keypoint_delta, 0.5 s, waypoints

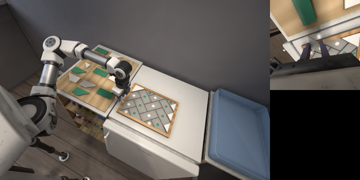R -3 622 406, -1 100 0, 53 0 85, 30. Base. Camera 1537, 10 80 60, 99 -13 0

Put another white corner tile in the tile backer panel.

R538517440512501506492501493 B499500500
